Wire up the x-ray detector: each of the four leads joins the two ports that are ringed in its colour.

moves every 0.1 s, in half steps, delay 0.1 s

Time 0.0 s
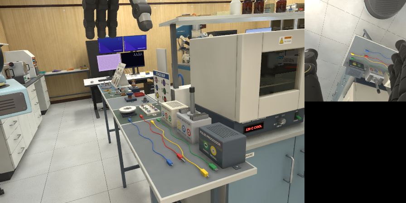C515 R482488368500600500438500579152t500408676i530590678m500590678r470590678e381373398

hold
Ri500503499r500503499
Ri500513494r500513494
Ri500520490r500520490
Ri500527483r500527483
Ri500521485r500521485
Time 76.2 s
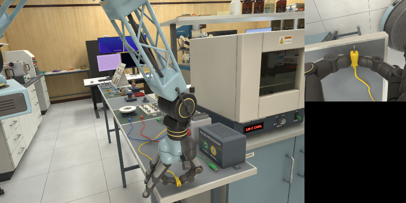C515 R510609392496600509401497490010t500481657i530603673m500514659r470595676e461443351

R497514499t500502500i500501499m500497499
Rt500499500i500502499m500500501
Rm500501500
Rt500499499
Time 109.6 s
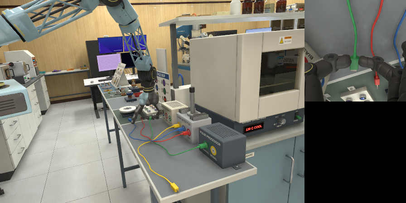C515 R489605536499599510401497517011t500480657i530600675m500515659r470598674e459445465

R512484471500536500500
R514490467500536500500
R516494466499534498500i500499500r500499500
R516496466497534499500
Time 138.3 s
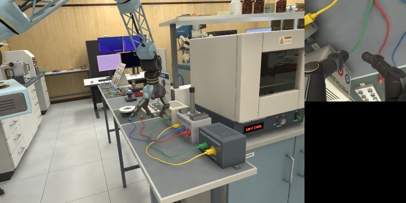C515 R497589513503599515401501511027t500474676i530625656m500524678r470625657e462429439

R453500598500470500500
R456500599502472499500
R456500599502472499500
R455500597500472500500
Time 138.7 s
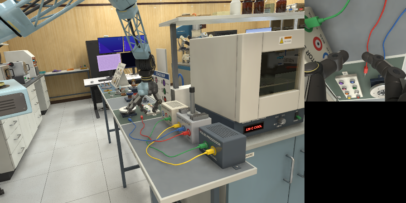C515 R488589533500599515401501490027t500474676i530625656m500524678r470625657e461434450

R455504597500472500500
R457514593502472499500
R462528582502474499500
R471540564502478499500
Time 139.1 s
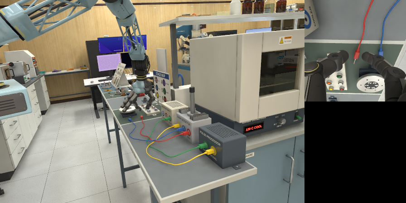C515 R478591553497599514405501469027t500474676i530625656m500524678r470625657e460442461

R481536540502486499500
R491526521502492499500
R495512507500496500500
hold
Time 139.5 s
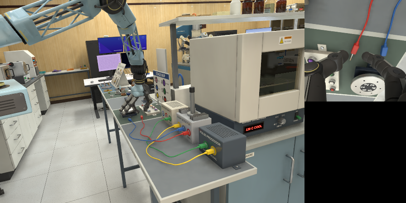C515 R475598561496599514408502460027t500474676i530625656m500524678r470625657e460450468

hold
R502498499
R502500499
R500508500
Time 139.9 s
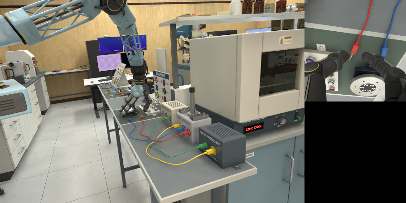C515 R475598561496599514408501460027t500474676i530625656m500524678r470625657e461451469

R497516499
R497526499503500501500
R500532500
R501532497
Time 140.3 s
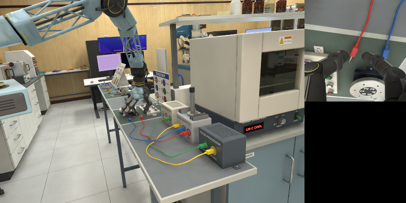C515 R474602561495599515408501460027t500474676i530625656m500524678r470625657e461453469

R499526498
R498518501
R500510500t500501500m500499500
R500508500t500505500m500496500
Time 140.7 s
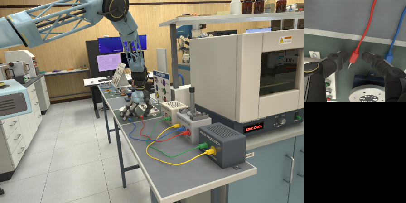C515 R474607561495599515408501460027t500474676i530625656m500524678r470625657e462457470

hold
R500504500t500505500m500496500
Rt500505500m500496500
R499504498m500496500
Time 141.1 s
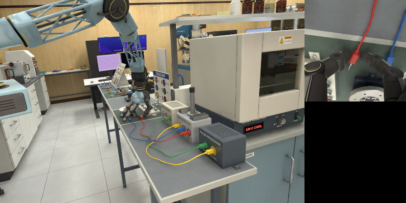C515 R475608561495599515408502460018t500478676i530625656m500520678r470625657e462458471

Rt500505500m500496500
Rt500502500m500499500
Rt500511495i500496503m500484493r500498502
Rt500522489i500493506m500467482r500495505
